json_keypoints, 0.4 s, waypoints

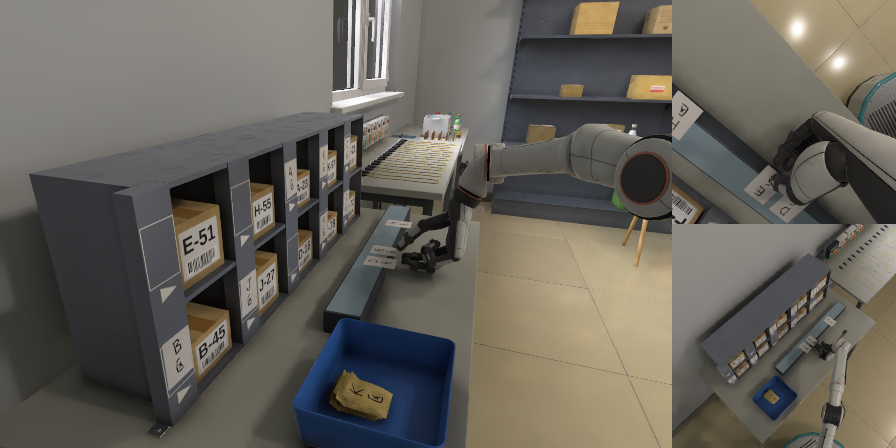R 685 -479 55, 83 29 -48, -45 -17 -88, 13, tips 22 49 176, 33 83 178, 9 84 178, -14 57 94, -31 56 84. Base. Camera 357 410 485, 48 -80 -36, -85 -52 1
{"arm": {"points": [585.4, -513.9, 112.5, 692.1, -475.9, 69.5, 677.1, -481.6, 40.2], "thumb": [21.6, 49.0, 176.3], "index": [33.2, 82.9, 178.2], "middle": [8.6, 84.5, 177.8], "ring": [-13.8, 57.3, 94.0], "little": [-30.5, 55.9, 84.2]}, "base": [0.0, 0.0, 0.000]}

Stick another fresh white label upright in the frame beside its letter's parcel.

{"arm": {"points": [595.4, -510.3, 110.9, 699.3, -474.6, 61.7, 690.3, -478.1, 44.2], "thumb": [21.7, 54.0, 176.3], "index": [33.3, 73.4, 178.3], "middle": [8.6, 75.9, 177.8], "ring": [-13.9, 57.5, 93.3], "little": [-29.9, 55.8, 83.8]}}
